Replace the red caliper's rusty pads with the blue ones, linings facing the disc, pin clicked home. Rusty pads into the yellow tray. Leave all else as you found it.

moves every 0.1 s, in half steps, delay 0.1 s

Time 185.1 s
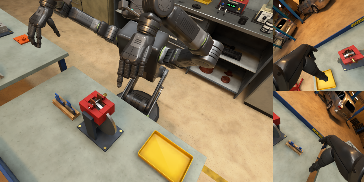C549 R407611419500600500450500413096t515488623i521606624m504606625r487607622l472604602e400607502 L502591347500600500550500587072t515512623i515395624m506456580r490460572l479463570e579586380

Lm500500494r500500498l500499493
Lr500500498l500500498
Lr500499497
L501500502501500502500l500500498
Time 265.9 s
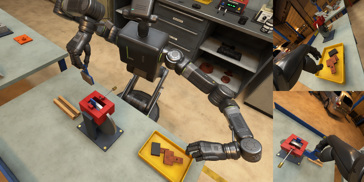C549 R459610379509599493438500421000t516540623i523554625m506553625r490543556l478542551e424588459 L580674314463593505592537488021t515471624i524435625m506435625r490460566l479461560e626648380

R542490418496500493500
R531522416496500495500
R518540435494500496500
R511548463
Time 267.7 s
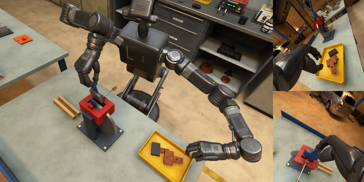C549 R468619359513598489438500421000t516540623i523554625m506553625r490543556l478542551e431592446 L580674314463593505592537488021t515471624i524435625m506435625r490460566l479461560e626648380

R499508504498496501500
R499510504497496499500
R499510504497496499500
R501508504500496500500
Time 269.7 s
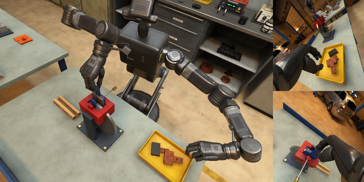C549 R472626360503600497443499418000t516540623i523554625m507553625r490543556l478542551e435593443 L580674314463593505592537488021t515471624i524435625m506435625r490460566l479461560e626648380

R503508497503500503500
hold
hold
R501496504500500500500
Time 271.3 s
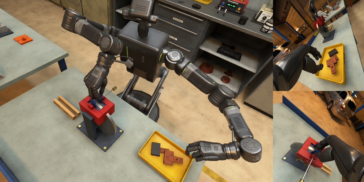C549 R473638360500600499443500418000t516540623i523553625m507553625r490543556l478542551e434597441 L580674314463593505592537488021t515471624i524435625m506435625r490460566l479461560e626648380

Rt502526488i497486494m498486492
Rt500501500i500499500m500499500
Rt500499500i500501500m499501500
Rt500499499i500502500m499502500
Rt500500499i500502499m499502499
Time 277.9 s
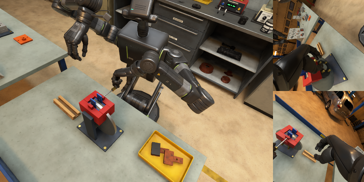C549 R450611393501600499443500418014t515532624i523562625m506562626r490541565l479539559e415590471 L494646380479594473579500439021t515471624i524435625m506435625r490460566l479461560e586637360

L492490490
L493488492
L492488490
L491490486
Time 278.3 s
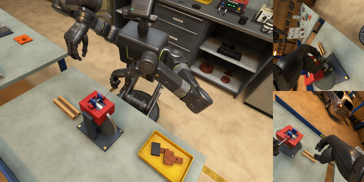C549 R450611393501600499443500418014t515532624i523562625m506562626r490541565l479539559e415590471 L492644378480594473579500438021t515471624i524435625m507436625r490460566l479461560e584636360

L489492485m498499501
L493496492
hold
L496498493
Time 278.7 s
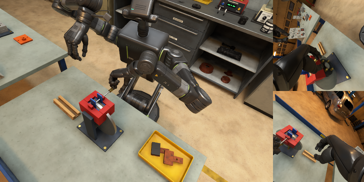C549 R450611393501600499443500418014t515532624i523562625m506562626r490541565l479539559e415590471 L492643377480594473578500438021t515471624i524435625m507435625r490460566l479461560e583636360

hold
hold
L489498485m498500500
L482498477e496494499
L477498470e489494499
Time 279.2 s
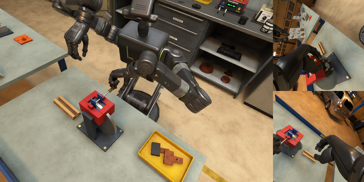C549 R451611394500600499443500418014t515532624i523562625m506562626r490541565l479539559e415590471 L491643377480594474578500437021t515471624i524435625m508435625r490460566l479461560e582636360

L475498464m497500501
L475500468m497500501
L478498472
L480498473
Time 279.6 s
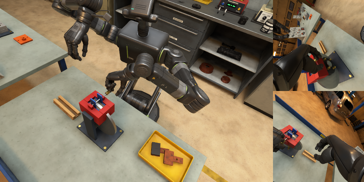C549 R450611393501600499443500418014t515532624i523562625m506562626r490541565l479539559e415590471 L487643371480594474578500438021t515471624i524435625m506435625r490460566l479461560e580635360

L480498473
L481498475
L482498478
L488498483
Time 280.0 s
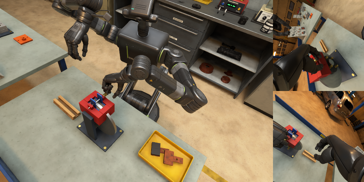C549 R450611393501600499443500418014t515532624i523562625m506562626r490541565l479539559e415590471 L485644369480594474578500438020t515471624i524435625m506436625r490460566l479461560e577635359

hold
Lm497498501
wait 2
Rt500494500i500505500m500505500 L505496503t500506500i500494500m496492501
Rt500489500i500511500m500511500 L516490518t500511500i500489500m496484500
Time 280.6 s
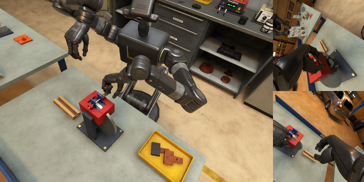C549 R451611394501600499443500418016t515531624i523562625m506563626r490541565l479539559e415590471 L485643369480594474578499438023t515472624i524435625m506435625r490460566l479461560e578636359

Rt500484500i500516500m500515500 L523462526t500515500i500485500m496478499
Rt500486500i500514500m500514500 L525434525m500485499
L523414520m503497500e497450505
L520414515
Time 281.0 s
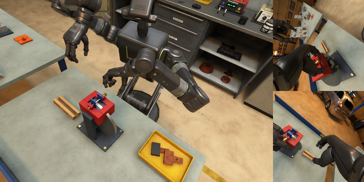C549 R450611393501600499443500418049t515515625i523579625m506579626r490541565l479539559e415590471 L489633372479594473579500439054t515486624i524420625m504415625r490460566l479461560e579630360

Rt500498500 L516422511m503504500
L513436508m501502500
L508454506
L506468504
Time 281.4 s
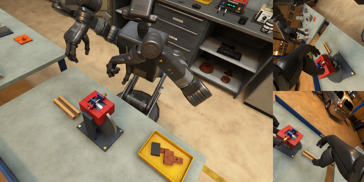C549 R450611393501600499443500418052t515513625i523580625m506580626r490541565l479539559e415590471 L492620374479594473579500439053t515487624i524420625m506419625r490460566l479461560e578623361

L504482505
L503490503
hold
L501496502
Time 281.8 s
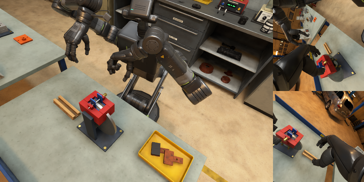C549 R450611393501600499443500418052t515513625i523580625m506580626r490541565l479539559e415590471 L493618374479594473579500439053t515487624i524420625m506419625r490460566l479461560e577621362

hold
hold
hold
hold
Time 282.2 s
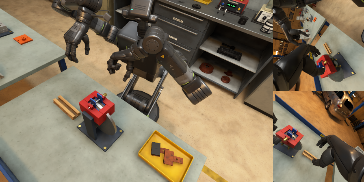C549 R450611393501600499443500418052t515513625i523580625m506580626r490541565l479539559e415590471 L493618374479594473579500439053t515487624i524420625m506419625r490460566l479461560e577621362

hold
hold
hold
hold
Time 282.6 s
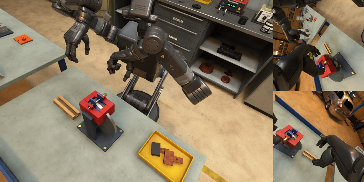C549 R450611393501600499443500418052t515513625i523580625m506580626r490541565l479539559e415590471 L493618374479594473579500439053t515487624i524420625m506419625r490460566l479461560e577621362

done
